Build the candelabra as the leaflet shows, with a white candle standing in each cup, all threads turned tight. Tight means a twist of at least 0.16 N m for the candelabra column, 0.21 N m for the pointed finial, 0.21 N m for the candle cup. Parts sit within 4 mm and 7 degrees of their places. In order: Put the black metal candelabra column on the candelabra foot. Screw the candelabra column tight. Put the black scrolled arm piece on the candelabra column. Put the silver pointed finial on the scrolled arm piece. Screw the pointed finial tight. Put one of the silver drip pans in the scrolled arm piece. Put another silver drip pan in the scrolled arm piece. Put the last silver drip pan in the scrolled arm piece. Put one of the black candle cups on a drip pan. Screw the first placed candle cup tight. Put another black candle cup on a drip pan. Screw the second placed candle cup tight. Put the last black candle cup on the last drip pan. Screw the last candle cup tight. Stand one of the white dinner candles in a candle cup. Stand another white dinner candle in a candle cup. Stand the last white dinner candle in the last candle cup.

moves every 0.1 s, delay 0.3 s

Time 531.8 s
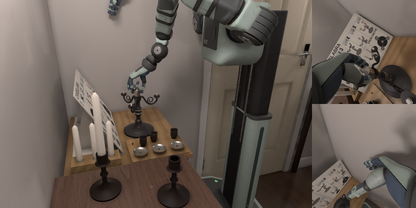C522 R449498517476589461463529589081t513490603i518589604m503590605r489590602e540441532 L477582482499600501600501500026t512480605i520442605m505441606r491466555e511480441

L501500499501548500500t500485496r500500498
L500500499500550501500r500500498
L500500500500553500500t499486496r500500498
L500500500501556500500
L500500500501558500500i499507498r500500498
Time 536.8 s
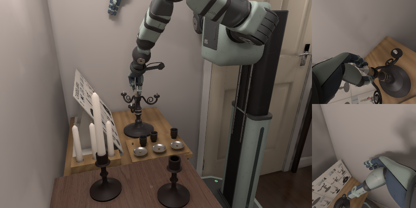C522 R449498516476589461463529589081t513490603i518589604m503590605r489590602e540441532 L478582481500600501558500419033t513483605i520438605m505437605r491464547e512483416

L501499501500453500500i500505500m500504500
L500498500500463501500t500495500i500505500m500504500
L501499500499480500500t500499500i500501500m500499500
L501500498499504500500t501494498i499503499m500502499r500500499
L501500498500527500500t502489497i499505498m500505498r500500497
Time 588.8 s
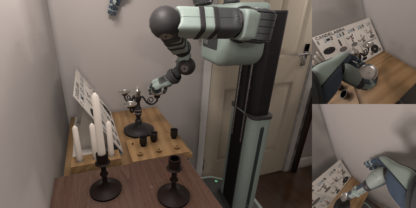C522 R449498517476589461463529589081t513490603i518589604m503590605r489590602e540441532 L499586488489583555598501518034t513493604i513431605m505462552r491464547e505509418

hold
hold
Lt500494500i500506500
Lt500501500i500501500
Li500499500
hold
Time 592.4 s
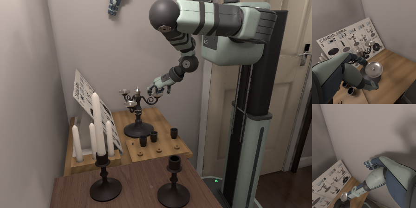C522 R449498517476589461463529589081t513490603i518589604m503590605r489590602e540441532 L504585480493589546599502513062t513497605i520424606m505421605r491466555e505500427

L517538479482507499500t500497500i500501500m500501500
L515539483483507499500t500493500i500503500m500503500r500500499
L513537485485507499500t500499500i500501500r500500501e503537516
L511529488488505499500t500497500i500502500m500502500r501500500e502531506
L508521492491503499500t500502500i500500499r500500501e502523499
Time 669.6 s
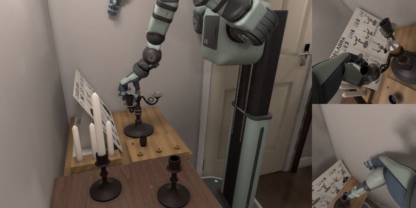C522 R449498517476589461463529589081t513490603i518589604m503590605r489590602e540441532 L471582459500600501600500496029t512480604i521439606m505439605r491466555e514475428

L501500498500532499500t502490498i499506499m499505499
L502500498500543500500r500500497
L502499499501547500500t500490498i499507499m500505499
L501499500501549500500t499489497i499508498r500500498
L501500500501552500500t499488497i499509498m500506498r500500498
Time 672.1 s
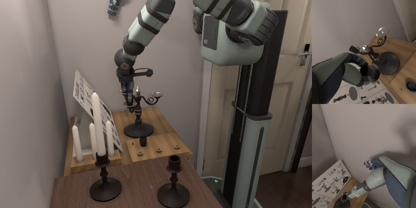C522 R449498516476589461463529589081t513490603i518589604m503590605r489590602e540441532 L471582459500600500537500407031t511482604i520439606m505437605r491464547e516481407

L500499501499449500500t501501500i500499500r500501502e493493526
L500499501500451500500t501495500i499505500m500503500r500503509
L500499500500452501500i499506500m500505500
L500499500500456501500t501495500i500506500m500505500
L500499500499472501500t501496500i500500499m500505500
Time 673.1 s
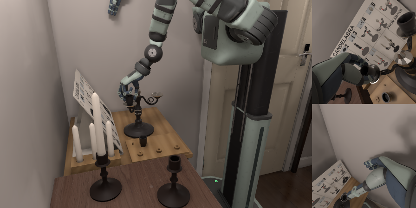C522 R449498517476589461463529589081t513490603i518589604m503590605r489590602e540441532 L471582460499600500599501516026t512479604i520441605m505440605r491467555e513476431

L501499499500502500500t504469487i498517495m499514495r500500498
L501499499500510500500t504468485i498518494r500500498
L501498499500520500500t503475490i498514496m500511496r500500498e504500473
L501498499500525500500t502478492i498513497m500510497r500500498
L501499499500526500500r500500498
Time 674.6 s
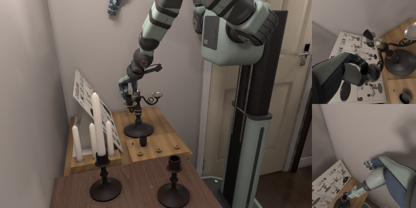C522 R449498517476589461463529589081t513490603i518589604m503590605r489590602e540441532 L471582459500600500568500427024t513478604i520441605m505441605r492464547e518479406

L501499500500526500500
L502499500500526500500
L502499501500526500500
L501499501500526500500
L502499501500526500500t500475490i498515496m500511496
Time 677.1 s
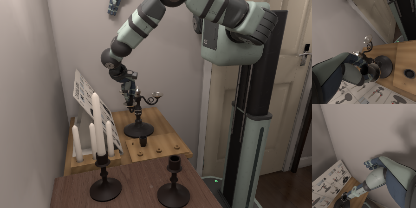C522 R449498517476589461463529589081t513490603i518589604m503590605r489590602e540441532 L470582459499600500467500406023t515478604i519441605m504442605r492464547e510488416

hold
Lt497465483i499520493
hold
hold
L502499501500495500500t498475490i499514496m501511496
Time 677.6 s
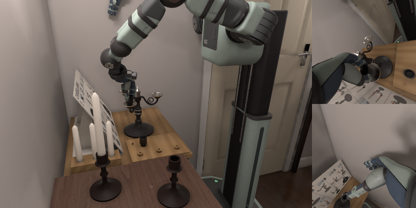C522 R449498517476589461463529589081t513490603i518589604m503590605r489590602e540441532 L470582459499600500467500405023t514478604i519441605m504442605r492464547e510488416

L502499501500491500500t498492498i499504499m500503499
L502499501500493500500t500501500i499499500m499500500
Lm500499500
Lt501500500i500499500m500499500
Li500499500m500499500
Lt500502500i500496500m500497500
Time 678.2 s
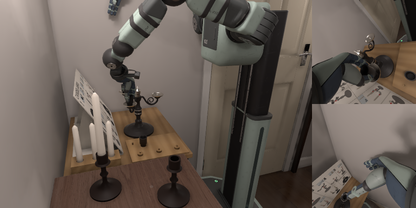C522 R449498517476589461463529589081t513490603i518589604m503590605r489590602e540441532 L471582459500600500476500403027t513480604i520440605m503441605r492464547e511487414

Lt500507500i500493500m500493500r500501503
Lt499511499i500492500m501491500r500502505
Lt499507500i500495500r500502506
Li500498500m501497500r500501505
Lm501500500r500500504
hold
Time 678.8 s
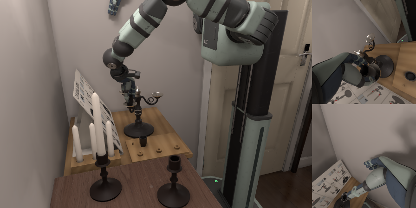C522 R449498517476589461463529589081t513490603i518589604m503590605r489590602e540441532 L471582460500600500476500403044t513489604i520432606m504432605r492466550e511487414

L501498500t500499500
L502490501500499501500
L506481503500498501500
L517481513500495500500
L530488522500492500500
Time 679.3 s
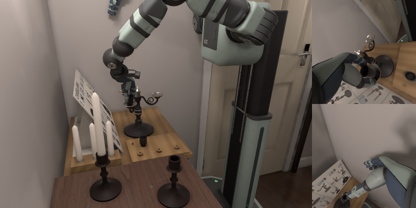C522 R449498517476589461463529589081t513490603i518589604m503590605r489590602e540441532 L471582460500600500476500403046t513490604i520432606m505431605r492466555e512486414

L541496524500489500500
L546503519500487500500
L541516503500486500500
L531529486500487500500
L514539474500487500500
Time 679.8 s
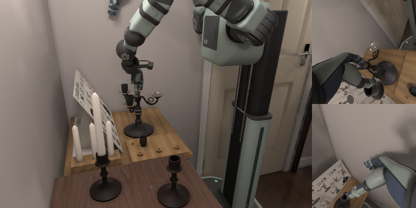C522 R449498517476589461463529589081t513490603i518589604m503590605r489590602e540441532 L484576467499600500490500401046t513490604i520431606m505431605r492466555e517474414

L500543470500487500500e492534477
L491544470500487500500
L487543472500487500500
L484541475500488500500
L484539478500488500500
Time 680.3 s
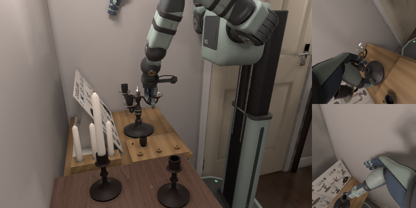C522 R449498517476589461463529589081t513490603i518589604m503590605r489590602e540441532 L493593458499600500514500401046t513490604i520432606m505431605r492466555e515486404

L487530483500491501500
L491520488500494501500
L495510494
L499503499500499500500
hold
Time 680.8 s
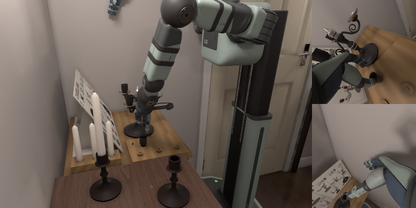C522 R449498517476589461463529589081t513490603i518589604m503590605r489590602e540441532 L485612447499600500533501406046t513490604i520431606m505431605r492466555e513503399

hold
hold
hold
hold
hold
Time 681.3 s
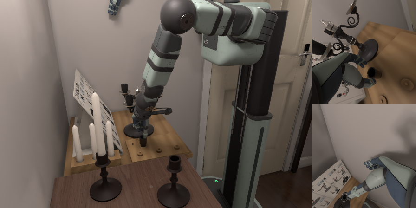C522 R449498517476589461463529589081t513490603i518589604m503590605r489590602e540441532 L484614446499600500535501406046t513490604i520431606m505431605r492466555e513504399

L501501500
L501504500499499500500
L501506500
L501505501
L501505501
L501505500
L501505500
L501505500
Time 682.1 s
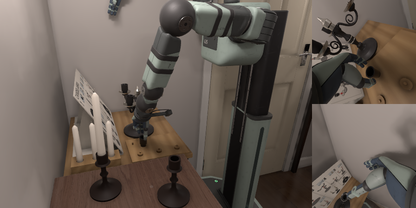C522 R449498517476589461463529589081t513490603i518589604m503590605r489590602e540441532 L484616446499600500535500406046t513490604i520431606m505431605r492466555e512506400

L501505501
L501505501t500498500i500502500m500501500
L501505500t500495500i500505500m500505500
L501505500
L501503500t500495500i500505500m500505500
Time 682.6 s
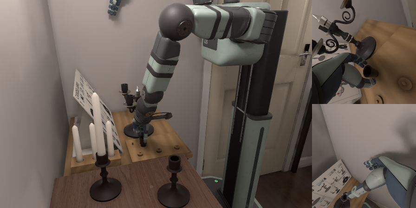C522 R449498517476589461463529589081t513490603i518589604m503590605r489590602e540441532 L484620446499600500535500406046t513490604i520432606m505431605r492466555e512509400

Lt500496500i500505500m500505500
Lt500496500i500506500m500505500
Lt500496500i500506500m500505500
Lt499496500i500506500m500504500
Lt500501500i500500499m500505500
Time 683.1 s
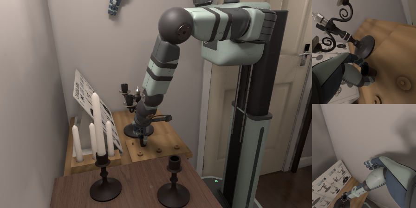C522 R449498517476589461463529589081t513490603i518589604m503590605r489590602e540441532 L484621446499600500535500406032t513483605i520439606m505439605r492466555e512510400

Lt500495499i500503499m500501500
Lt501487497i499506498m500503498r500500498
Lt501485497i499507499m500503498
Lt501487497m500504498r500500497e505506490
Li499508498m500506498e510509482
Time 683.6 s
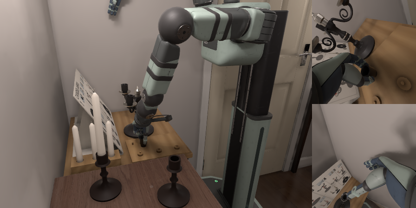C522 R449498517476589461463529589081t513490603i518589604m503590605r489590602e540441532 L484621446499600500535500406028t513483605i520442605m505442605r492466555e512510400

Lt502487497r500500498e513511479
Lr500500498e513512481
Lt502486497r500500498e512513484
L501495501r500500498e511507486
L502486502r500500498
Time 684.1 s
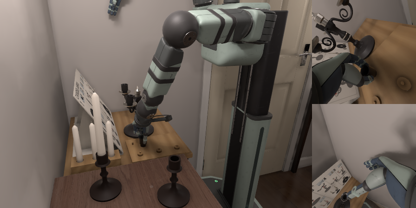C522 R449498517476589461463529589081t513490603i518589604m503590605r489590602e540442532 L484621446499600500535500406026t513481604i520443605m505442605r492466551e516514392

L506476505500496500500t502485496i499508498r500499498
L512466508500491500500
L520461511500487500500t502483496i499509498m499507498r500499499
L524456515501484500500r500499499
L525454519501482500500
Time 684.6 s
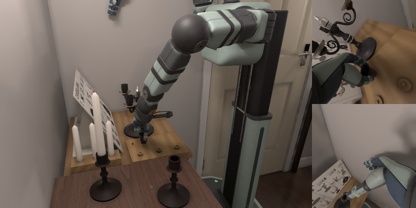C522 R449498517476589461463529589081t513490603i518589604m503590605r489590602e540441532 L485615447499600500539500408026t513481604i520443605m505442605r492465548e521510386

L524454522500482500500i499510497e508473498
L522455526499481500500
L520457531499481500500
L515461536500482500500
L510467540500482500500
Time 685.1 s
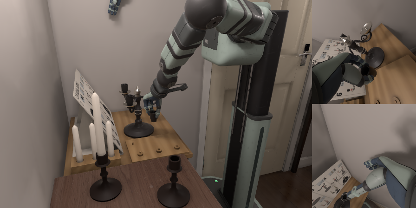C522 R449498516476589461463529589081t513490603i518589604m503590605r489590602e540441532 L497592455499600500565501424025t513481604i520443605m504443605r492464547e526495384

L504475544500482499500
L497484547500482499500
L492492545501483500500
L491498535501486500500
L493501521501491500500
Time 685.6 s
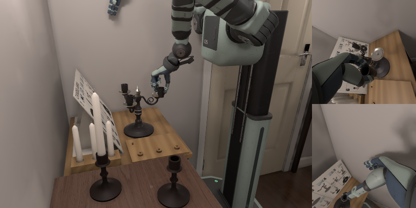C522 R449498517476589461463529589081t513490603i518589604m503590605r489590602e540441532 L503575474499600499585500448025t513481604i521443605m504443605r492464547e517472423

L497501508
hold
hold
hold
hold
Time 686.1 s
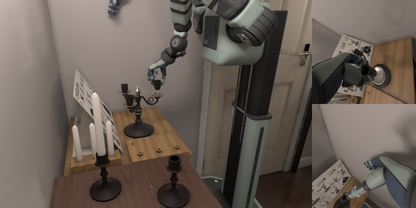C522 R449498517476589461463529589081t513490603i518589604m503590605r489590602e540441532 L499575488500600500593500462025t513481604i521443605m504443605r492464547e517470440

hold
hold
hold
hold
hold
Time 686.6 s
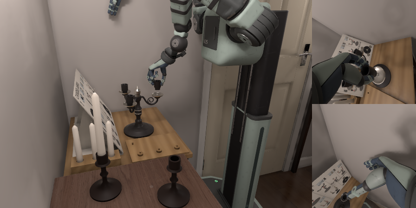C522 R449498517476589461463529589081t513490603i518589604m503590605r489590602e540441532 L499575487500600500593500462025t513481604i521443605m504443605r492464547e517470440

L500500499
hold
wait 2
L501503499
L501507499
L501509500
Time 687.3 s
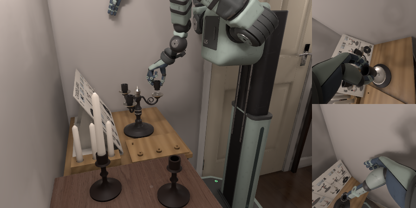C522 R449498517476589461463529589081t513490603i518589604m503590605r489590602e540441532 L499575487500600500593500462025t513481604i521443605m504443605r492464547e517470440

L501508500e493510500
L501505500
hold
hold
hold
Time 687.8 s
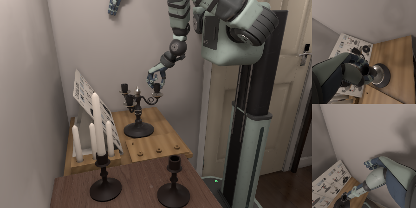C522 R449498517476589461463529589081t513490603i518589604m503590605r489590602e540441532 L499579487500600500593500462025t513481604i521443605m504443605r492464547e515473441

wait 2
L502500500t502483495i497510497m501507497
L502502500
L502503499
L501503499
L501504500
L502503500
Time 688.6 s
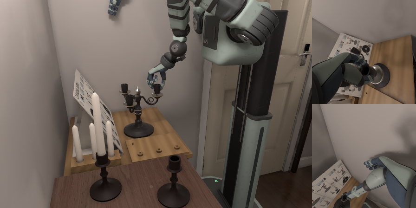C522 R449498517476589461463529589081t513490603i518589604m503590605r489590602e540441532 L499580487500600500593500462025t513481604i519443605m505443605r492464547e514475441

hold
hold
L501500500500516500500t500483496i499509498m500506498e503495483
L501500500500532500500e505490469
L501499500500541500500t500484496e502497458
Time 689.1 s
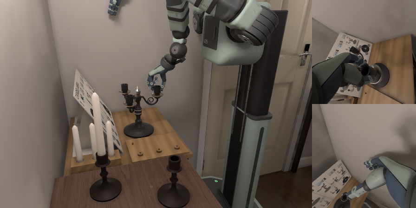C522 R449498517476589461463529589081t513490603i518589604m503590605r489590602e540441532 L499581487500600500593500462025t514481604i519443605m505443604r492464547e513476442

L501500500500543500500
L501500500501544499500t500485496m500505498
L501500500501547500500i499509498
L501500500500550500500
L501500500500552500500
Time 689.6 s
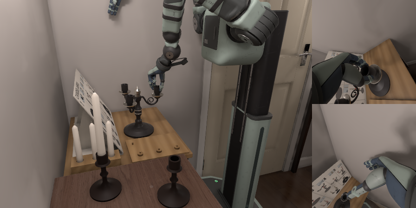C522 R449498517476589461463529589081t513490603i518589604m503590605r489590602e540441532 L499581487500600500556500417026t513481604i519443605m505443605r492464547e514476423

L501500500500552500500
L501500500500552500500
L501500500500548500500
L502500499500531500500
hold
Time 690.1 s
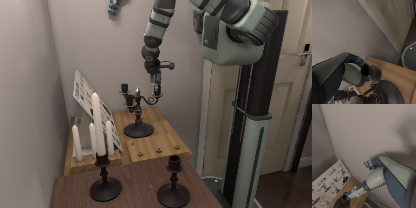C522 R449498517476589461463529589081t513490603i518589604m503590605r489590602e540441532 L499581487500600500470500405026t513481604i519442606m506442604r492464547e512479426

hold
L501500499
Lt500489498i500507498m500505499
L501500500t500497500i500502500m500502500
L501500500500497500500t500501500i500499500m500500499
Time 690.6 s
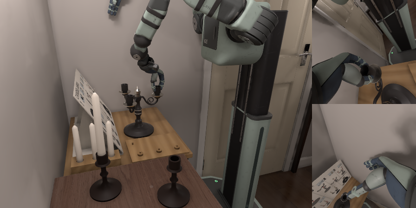C522 R449498517476589461463529589081t513490603i518589604m503590605r489590602e540441532 L499581488500600501437500422026t513481604i519442606m506442604r492464547e511480432

L502500499500478500500m500499500
L502500499500457500500t500501500i499499500
L502499498500445501500i499499500m500499500
L502499498500443501500t501503500i500497500m500497500e507496476
L501499500500442500500i500497500m500497500
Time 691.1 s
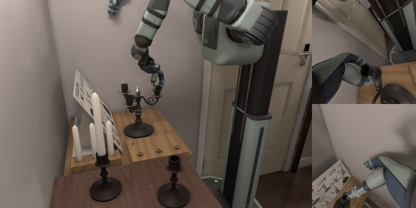C522 R449498517476589461463529588081t513490603i518589604m503590605r489590602e540441532 L499582488500600500455500411029t513483604i520441606m506441605r492464547e512479426

L500499500500443500500t500501500
L500499501500450501500e500494519
L500500501500458501500e496501522
L500500500500462500500t499498500i501502499r500502508e497500533
L500500499500462500500t499495500m500504500e497501543
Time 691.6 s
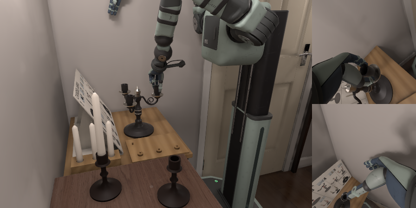C522 R449498517476589461463529589081t513490603i518589604m503590605r489590602e540441532 L500581487500600500552500415035t513485604i519437606m506437605r492464547e514476424

L501500500500461501500t500495500e496508547
L501499500500462501500t500495500i500499500m500504500e494517541
L500499500500474501500t500496500m500499500r500500501e495515525
L500499499499491500500t501496499i500501500m500502499
L500500498499512499500t502491498i499504500m499504499r500500498e499498482
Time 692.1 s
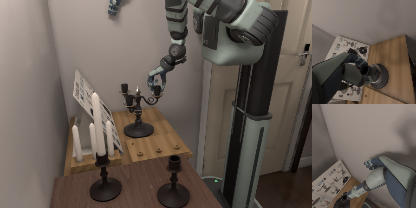C522 R449498517476589461463529589081t513490603i518589604m503590605r489590602e540441532 L500582487500600500594500467029t513481605i520439605m506440605r492466555e512479444

L500500498500529499500t502489497i499505499m499505498e502490463
L501500499501538500500t500491498m500504499r500500497e505487455
L501499499501541500500t499491497e508487459
L501498500501541500500t498489497i500504499m500504499r500500498e508491468
L500498501501544500500t498488497i500506499m500506499r500500498e504498472
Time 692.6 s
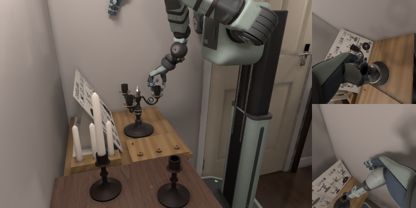C522 R449498517476589461463529589081t513490603i518589604m503590605r489590602e540441532 L500582487501600499590499457026t514479604i519440605m505441604r492466553e512477435

L500498501501550500500r500500498
L501499501501555500500r500500498
L501499500501558500500r500500498
L501499500501558500500t499491498i500503500m500504499r500499498
L501499501500558500500
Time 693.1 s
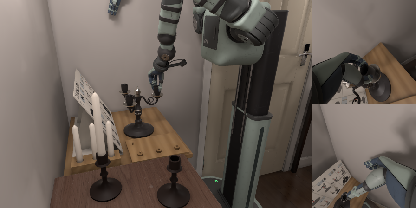C522 R449498517476589461463529589081t513490603i518589604m503590605r489590602e540441532 L499582487500600499531499405026t513479604i520440605m505441605r492466550e514477422

L502499501500551500500t499494499i500502500m500503499
L502499500500531500500t500498500i500501500m500501500r500501501
L502499500500504500500t500500499i500500499m500499500
L502499499500474500500t500500499i500499500
L502499499500453500500t500500499m500498500
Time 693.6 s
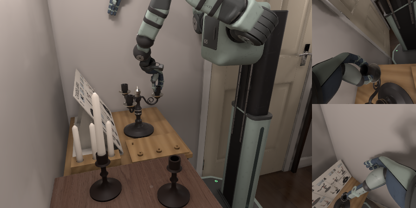C522 R449498517476589461463529589081t513490603i518589604m503590605r489590602e540441532 L499582487500600500440500420027t512480604i520440605m505441605r492465548e511480433

L503499499500444500500t501500500i500498500
L502499500500442500500t500502501i500498500m500497500e507495479
L501500500500443500500i500499500m500498500
L501500500500445501500t500502500r500500501
L501499501500452501500m500499500r500500503e499495519
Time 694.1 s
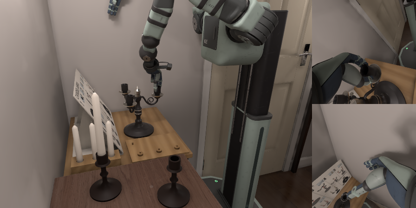C522 R449498516476589461463529589081t513490603i518589604m503590605r489590602e540441532 L499581487500600500499500400031t512482604i520438605m505439605r492466549e514477422

L500499501500458501500t500501500r500500504e496500523
L500500500500461500500t500498500i500502500m500502500r500500505e497500535
L501500499500462500500t500496500i500505500m500505500e498503544
L500500500500461501500t500495500m500505500e496510544
L500499500500464501500t500496500i500499500m500505500e495517538
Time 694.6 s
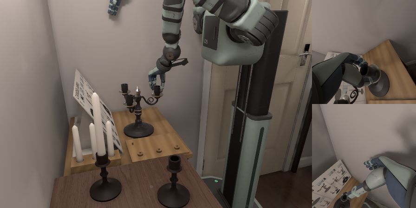C522 R449498517476589461463529589081t513490603i518589604m503590605r489590602e540441532 L499582487500600500576500435034t512484604i520438605m505437605r492466553e514475432

L500499499500478501500t500501500i499500500m500501500
L501499498499495500500t501495499i499503500m500503499
L501500498499516499500t502489498i499506499m500505498r500500498
L501500498500532499500t502492498i500504499m500503498e498496453
L501500498501539499500t501491498i500505499m500504498r500500497e504490451
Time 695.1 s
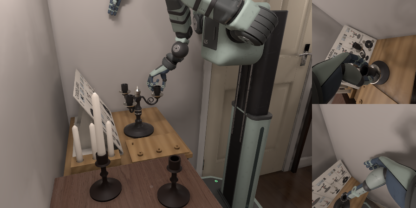C522 R449498517476589461463529589081t513490603i518589604m503590605r489590602e540441532 L499582488500600500598500481029t512482604i520440605m505441606r492466555e512479447

L501499499500541500500t500490498m500504499e507489460
L501499501501541500500t499489498i499507499m500505499r500500498e507492470
L501499501501544500500t499488497i499508498m500506498r500500498
L501499500501551500500r500500498
L501499500501556500500r500500498
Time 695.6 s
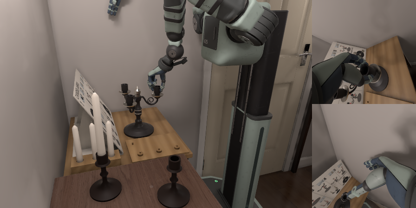C522 R449498517476589461463529589081t513490603i518589604m503590605r489590602e540441532 L499582487500600499572499430026t514479604i520441605m505441605r492466552e514475427

L501499500501558500500t500487497i499506499r500500498
L501499500500558500500
L501499500500558500500
L502499500500547500500i499507498r500499499
L502499500500525500500
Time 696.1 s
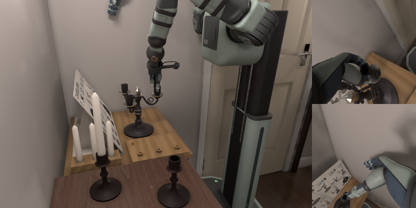C522 R449498516476589461463529589081t513490603i518589604m503590605r489590602e540441532 L499582487500600500486500401025t513479604i520441605m505441605r492466549e512479424

L502499500500508500500
hold
Lt499488497r500499499
hold
hold
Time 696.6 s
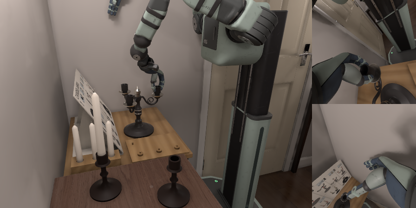C522 R449498517476589461463529589081t513490603i518589604m503590605r489590602e540441532 L499582487500600500437500422025t513479604i520441605m505441605r492465548e511481432

L502498501
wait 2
L502498500t500490497i499505499m500504499
L501497500501497500500t500496500i500502500m500502500
L501497500501478501500t500501500i500499500m500499500
L502498500500456501500
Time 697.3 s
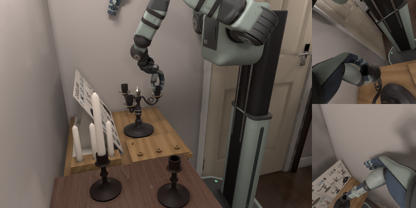C522 R449498517476589461463529589081t513490603i518589604m503590605r489590602e540441532 L499582487500600500437500422026t513480604i520441605m505441605r492464547e511480432

L502499499500444500500i500499500
L502499499500443500500t501500500i500499500m500498500
L501499500500442500500t501502500i500497500m500497500
L501500500500444500500i500497500m500497500
L500500500500451500500i500498500e499496517
